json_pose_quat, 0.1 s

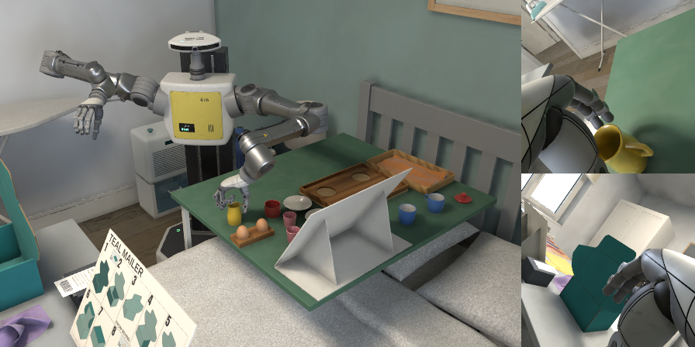R 497 -303 262, 58 -1 -81, 81 -2 58, 69, tips 12 8 134, 25 94 136, 7 93 135, -11 94 131. L 634 227 62, 0 0 -100, 27 96 0, 67, tips 12 -10 134, 25 -93 135, 7 -92 135, -11 -43 71. Base. Camera 2108 469 978, -88 -9 -47, -10 100 -1
{"right": {"position": [0.497, -0.303, 0.262], "rotation": [0.217, 0.682, 0.664, 0.216], "gripper": 0.069, "thumb": [0.012, 0.008, 0.134], "index": [0.025, 0.094, 0.136], "middle": [0.007, 0.093, 0.135], "ring": [-0.011, 0.094, 0.131]}, "left": {"position": [0.634, 0.227, 0.062], "rotation": [0.002, 0.138, 0.990, 0.000], "gripper": 0.067, "thumb": [0.012, -0.010, 0.134], "index": [0.025, -0.093, 0.135], "middle": [0.007, -0.092, 0.135], "ring": [-0.011, -0.043, 0.071]}, "base": [0.000, 0.000, 0.000]}

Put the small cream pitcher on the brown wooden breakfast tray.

{"right": {"thumb": [0.012, 0.009, 0.134], "middle": [0.007, 0.094, 0.136]}, "left": {"gripper": 0.057, "thumb": [0.013, -0.015, 0.134], "index": [0.025, -0.088, 0.135], "middle": [0.007, -0.087, 0.135]}}
